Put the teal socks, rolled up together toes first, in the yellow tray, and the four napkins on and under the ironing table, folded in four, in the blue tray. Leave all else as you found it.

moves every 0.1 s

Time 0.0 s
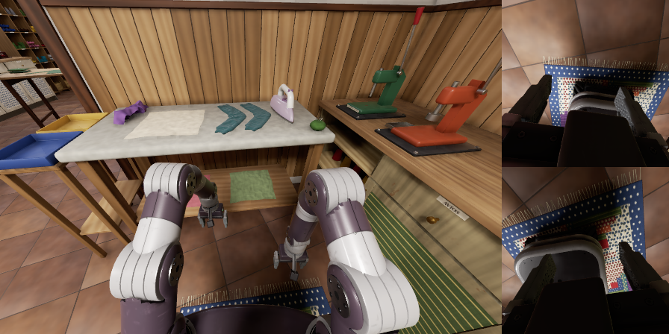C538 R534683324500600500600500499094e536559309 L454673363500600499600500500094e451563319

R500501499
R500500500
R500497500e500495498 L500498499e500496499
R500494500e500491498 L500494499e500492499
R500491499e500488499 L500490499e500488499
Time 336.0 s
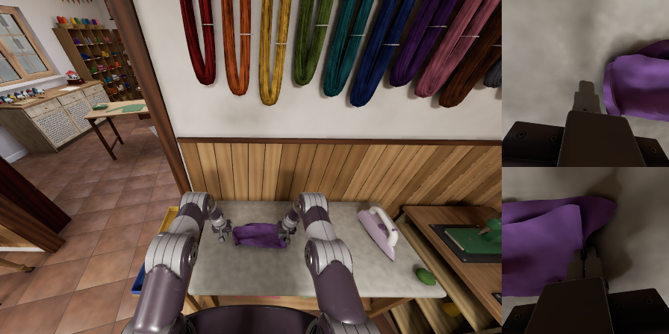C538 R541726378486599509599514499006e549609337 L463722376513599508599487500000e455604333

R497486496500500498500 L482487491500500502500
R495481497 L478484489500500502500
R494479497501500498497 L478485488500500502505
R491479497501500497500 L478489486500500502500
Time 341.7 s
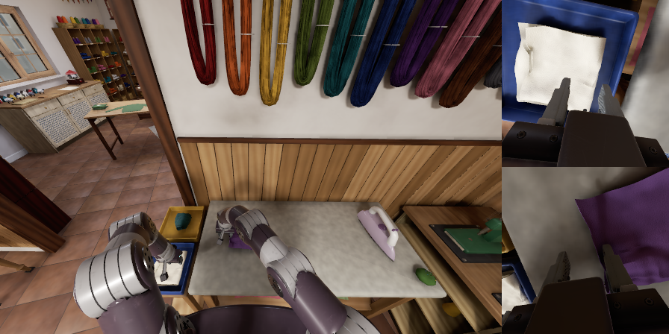C538 R463717376490598515599511500050e500613322 L404723341495599516600505500043e421600308

R528483485499500500500
R535483483498500500500
R536484483498500499500
R536485482497500499500
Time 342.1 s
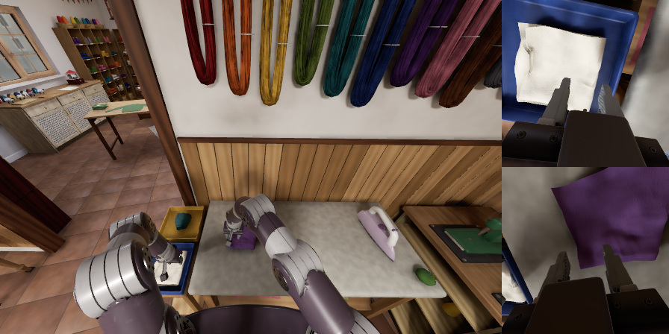C538 R475710369490598514599511500050e505597323 L404723341495599516600505500043e421600308

R536485482
R536484483498500499500
R536486483497500499500
R541491484497500498500
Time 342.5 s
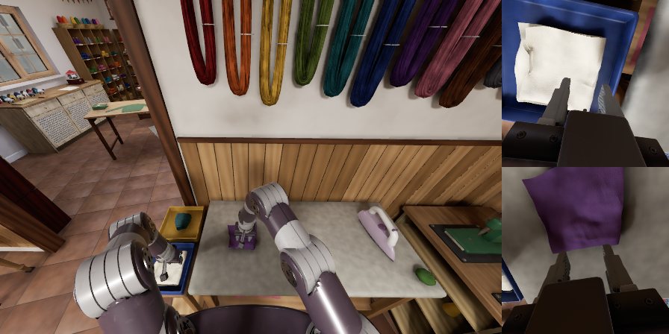C538 R490703363491599511600510500050e513585323 L404723341495599517600505500043e421600308

R546496486498500498500
R548498486498500498500
R548499487498500498500
R548499487498500497500
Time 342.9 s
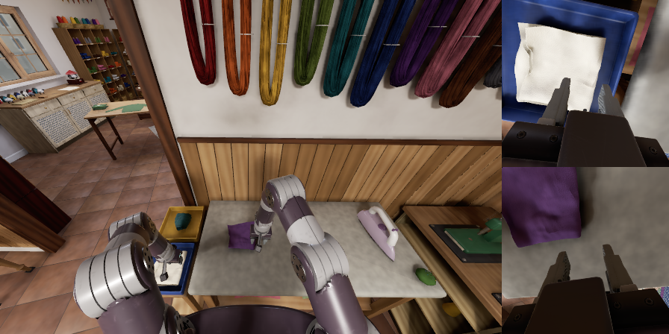C538 R509701357494599509600506499050e523580325 L404723341495599517600505500043e421600308

R548499486498500497500
R548499487498499498500
R549500486498500498500
R549499486498500498500
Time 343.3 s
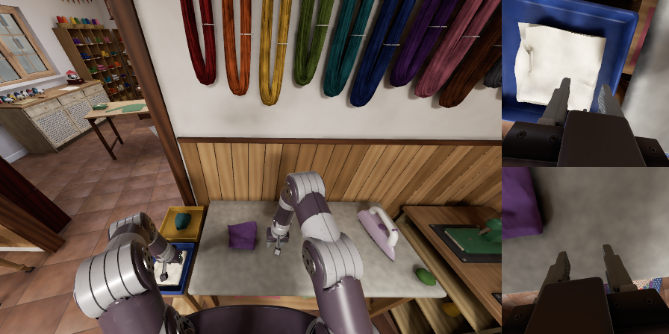C538 R529701352497600507600503500050e535577326 L404723341495599517600505500043e421600308

R545499487498500498500
R529500491
hold
hold
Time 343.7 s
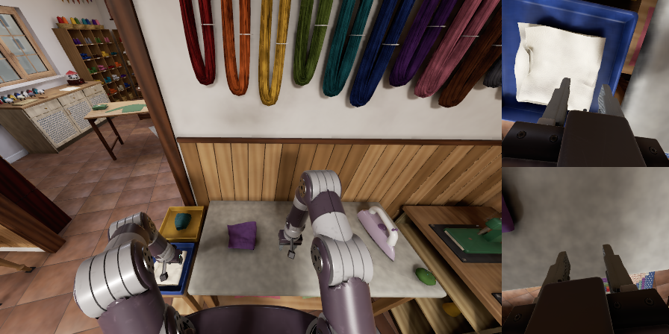C538 R541700349499600505600501499050e543575326 L403723341495599517600505500043e420600308

R501501499
L500500498501500500490
L493503500501500498500
L485505502501500496486
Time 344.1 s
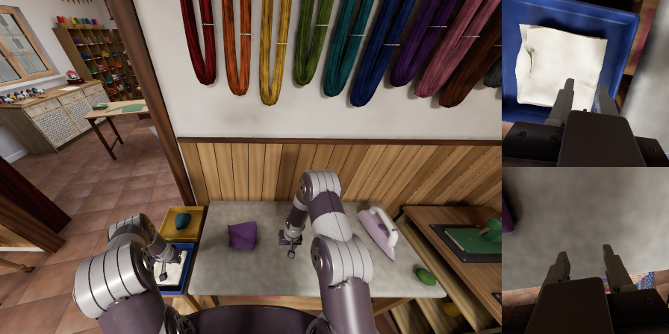C538 R541700349500600505600500499050e543576326 L402724342496598517600504500033e419601308

L480507503500500495500e473516509
L479507504500500495488e472517510
L480507505501500495500
L482507504501500495500
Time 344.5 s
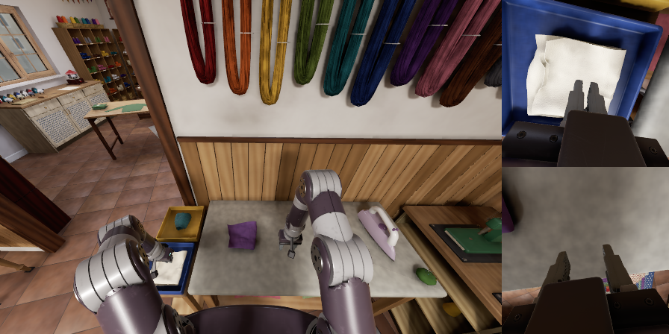C538 R541699349500600505600500499050e544575326 L393726344504598517600496499010e411605309

L484508503501500496500
L487511501501500497497
L489512501500500497500
L489512501500500498495
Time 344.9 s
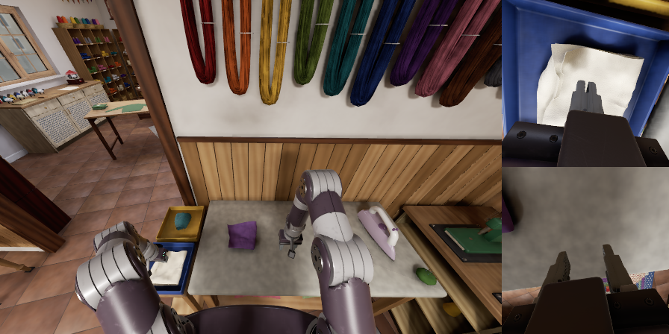C538 R541699349500600505600500499050e544575326 L386731346511598518599489499003e405613309

L489512501501500498500
L490511501501500498500
L493508500500500498500
L495505499
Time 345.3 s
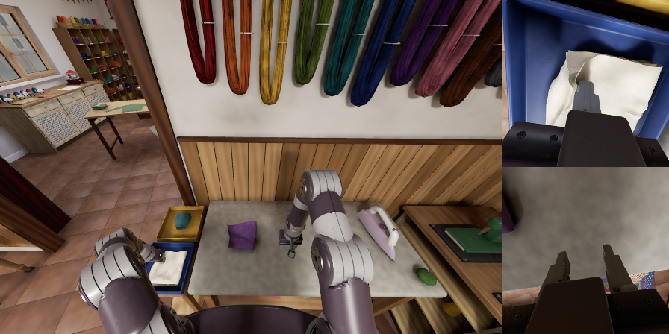C538 R541699349500600505600500499050e544575326 L381736347514597518599486499000e401620308

L496504499501500499500
L496503499
L494502499
L491500498500500500500
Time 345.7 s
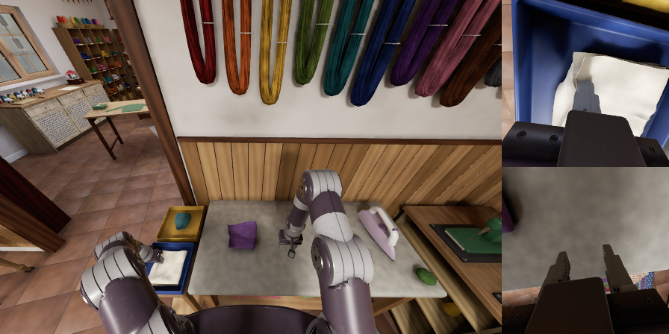C538 R541699349500600505600500499050e544575326 L378738348515597518599485499000e400624307

L491499498
L491498498
L491499498
L490499498
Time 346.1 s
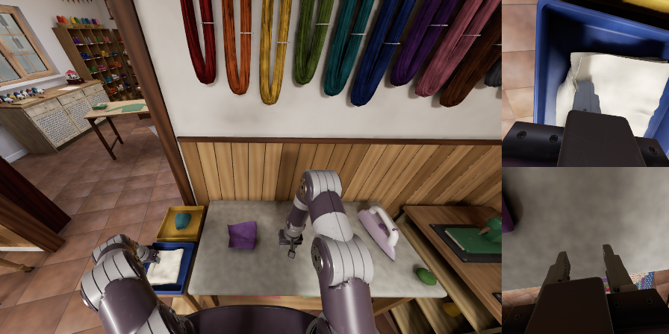C538 R541699349500600505600500499050e544575326 L373738347516597518599484499000e398626306

L491499498
L492497497
L494490498500500502500
L498483497500500503500
